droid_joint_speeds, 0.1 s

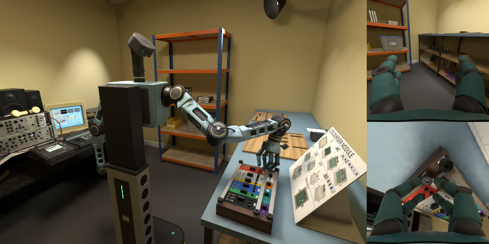R joints -29 48 64 73 46 -115 85, 127 -669 929, -17 19 -97, -75 -67 0, 21, tips 19 -19 131, 19 18 131, -19 17 130, -19 -17 130. L joints -9 34 -80 37 48 96 89, 205 260 733, 83 -54 10, -55 -84 4, 112, tips 19 66 131, 19 -66 131, -19 -66 131, -19 66 131. Torso joints 768. Base. Camera -776 -673 1401, 86 42 -28, 44 -90 -2

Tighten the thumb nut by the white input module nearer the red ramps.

[-0.06, 0.01, -0.04, 0.04, 0.02, 0.03, -0.21, 0.80, 0.000, 0.000, 0.000, 0.000, 0.000, 0.000, 0.000, 0.000, 0.000, 0.000, 0.000, 0.000, 0.00, 0.00, 0.00, 0.00, 0.00, 0.00, 0.00, 0.00, 0.000, 0.000, 0.000, 0.000, 0.000, 0.000, 0.000, 0.000, 0.000, 0.000, 0.000, 0.000, 0.000, 0.000, 0.000, 0.00]
